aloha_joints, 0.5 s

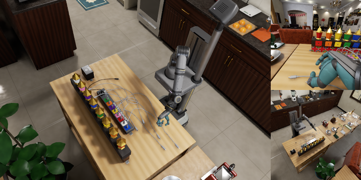R joints -43 27 5 117 61 -29 13, 457 345 129, 27 60 -76, 92 -38 3, 14, tips 14 21 90, 14 58 92, 5 37 63. Torso joints 571. Base. Camera 1067 743 1444, -38 -46 -80, -81 58 5
[-0.743, 0.472, 0.086, 2.039, 1.059, -0.502, 0.221, 0.17, 0.014, 0.021, 0.090, 0.014, 0.058, 0.092, 0.005, 0.037, 0.063, 0.571, 0.000, 0.000, 0.000]

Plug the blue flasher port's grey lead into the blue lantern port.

[-0.702, 0.712, 0.233, 1.819, 0.740, -0.400, 0.344, 0.17, 0.013, 0.020, 0.090, 0.014, 0.058, 0.092, 0.005, 0.037, 0.063, 0.571, 0.000, 0.000, 0.000]
